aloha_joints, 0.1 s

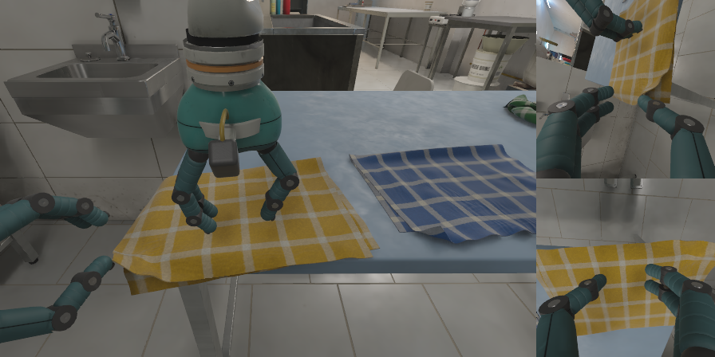R joints 87 25 -81 89 80 -80 -14, 423 33 864, 5 0 -100, -11 99 0, 49, tips 0 -34 146, 12 33 147, -12 33 147. L joints -11 36 -20 135 8 -38 42, 378 178 861, 84 -36 -41, -50 -21 -84, 30, tips 0 24 146, 12 -23 146, -12 -23 146. Torso joints 489. Base. Head 0 34. Camera 197 0 1065, 83 0 -56, 0 -100 0
[-0.200, 0.621, -0.348, 2.355, 0.144, -0.672, 0.738, 0.24, 0.000, 0.024, 0.146, 0.012, -0.023, 0.146, -0.012, -0.023, 0.146, 1.511, 0.428, -1.421, 1.547, 1.400, -1.389, -0.249, 0.39, 0.000, -0.034, 0.146, 0.012, 0.033, 0.147, -0.012, 0.033, 0.147, 0.489, 0.000, 0.000, 0.000, -0.002, 0.599]

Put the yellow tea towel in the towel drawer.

[-0.200, 0.622, -0.347, 2.355, 0.145, -0.670, 0.738, 0.24, 0.000, 0.025, 0.146, 0.012, -0.023, 0.146, -0.012, -0.023, 0.146, 1.489, 0.417, -1.435, 1.534, 1.375, -1.369, -0.248, 0.39, 0.000, -0.033, 0.146, 0.012, 0.033, 0.147, -0.012, 0.032, 0.147, 0.489, 0.000, 0.000, 0.000, -0.002, 0.599]
